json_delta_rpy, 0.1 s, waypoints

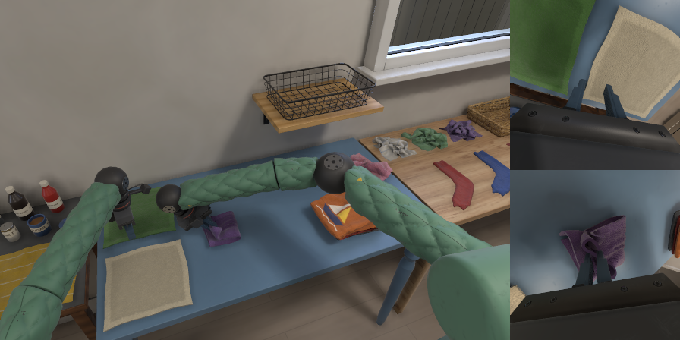R 802 242 819, -3 -55 -83, -6 -83 55, 8. L 821 500 892, 0 0 -100, -100 -9 0, 34. Base. Camera 24 387 1714, 72 -29 -64, -38 -93 -1

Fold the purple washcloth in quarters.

{"right": {"position": {"x": -0.6, "y": -0.1, "z": -4.2}, "rotation": {"roll": -1.2, "pitch": -0.1, "yaw": 0.0}}, "left": {"position": {"x": -0.3, "y": 0.1, "z": -0.2}, "rotation": {"roll": -0.4, "pitch": 0.0, "yaw": -0.7}}}
